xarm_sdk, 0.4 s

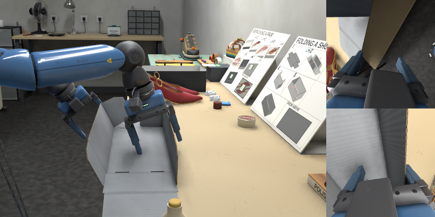R 549 -41 830, 32 0 -95, 95 1 32, 93. L 363 230 791, 60 17 -78, -76 -20 -62, 94. Camera 493 -896 1158, 7 96 -27, 100 -7 2
right.set_servo_cartesian([549.0, -40.7, 830.2, 161.0, 0.3, 90.5])
right.set_gripper_position(844)
left.set_servo_cartesian([362.7, 230.0, 790.9, -141.7, 0.3, -74.8])
left.set_gripper_position(850)

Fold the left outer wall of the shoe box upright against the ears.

right.set_servo_cartesian([550.2, -41.0, 822.6, 160.0, 0.2, 90.2])
right.set_gripper_position(847)
left.set_servo_cartesian([391.4, 236.9, 739.0, -135.0, 0.0, -74.3])
